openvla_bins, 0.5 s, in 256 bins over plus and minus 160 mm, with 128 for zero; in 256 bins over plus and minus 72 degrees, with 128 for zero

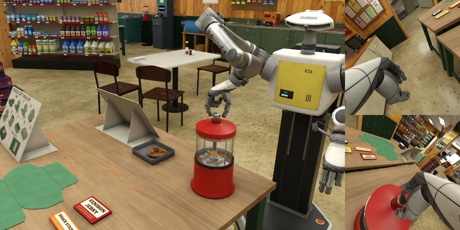R 182 -5 1206, 0 93 37, -95 -12 30, 24, tips 14 23 134, 17 79 135, 6 47 80, -11 44 71. L 515 237 992, 0 93 37, 50 -32 80, 30, tips 15 -27 134, 25 -73 135, 7 -74 135, -11 -44 71. Base. Camera 794, 0 -93 -37

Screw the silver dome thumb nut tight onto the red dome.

129 128 128 128 38 92 57 128 128 128 128 128 128 128 128 128 128 128 128 128 128 128 128 128 128 75 128 128 128 128 128 128 128 128 128 128 128 128 128 128 128
